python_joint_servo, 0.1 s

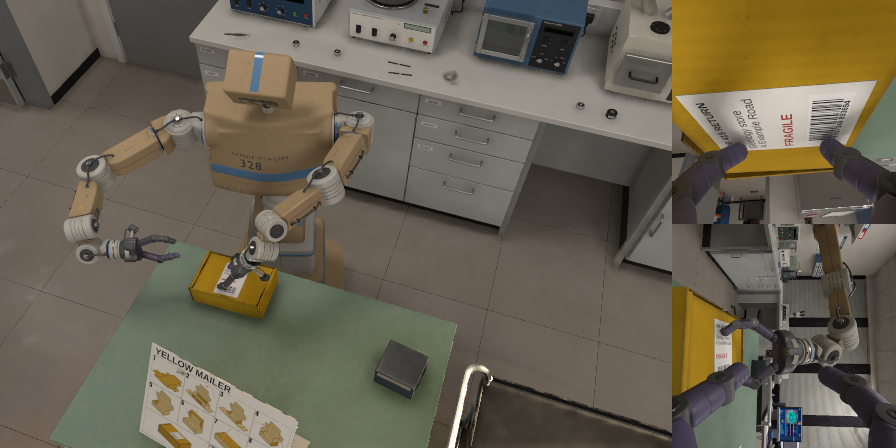R joints 77 60 -75 70 -60 79 31, 412 -270 1051, -6 100 -4, 4 4 100, 56, tips 0 -37 146, 0 36 147. L joints 103 -15 -109 44 -47 44 -30, 441 -126 949, -15 -57 -81, 95 -30 4, 58, tips 0 37 146, 0 -37 146. Torso joints 454. Base. Camera 1434 192 2506, -61 1 -79, 0 100 1
right.servo_j([1.344, 1.055, -1.314, 1.230, -1.044, 1.372, 0.549])
right.gripper.move(0.056)
right.move_thumb(0.000, -0.037, 0.146)
right.move_index(0.000, 0.036, 0.147)
left.servo_j([1.790, -0.260, -1.902, 0.765, -0.829, 0.774, -0.524])
left.gripper.move(0.058)
left.move_thumb(0.000, 0.037, 0.146)
left.move_index(0.000, -0.037, 0.146)
torso.move(0.454)
base.move(0.000, 0.000, 0.000)

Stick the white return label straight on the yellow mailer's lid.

right.servo_j([1.350, 1.052, -1.322, 1.224, -1.043, 1.377, 0.550])
right.move_index(0.000, 0.036, 0.146)
left.servo_j([1.776, -0.271, -1.919, 0.751, -0.825, 0.777, -0.527])
left.gripper.move(0.057)
left.move_thumb(0.000, 0.037, 0.145)
left.move_index(0.000, -0.036, 0.147)
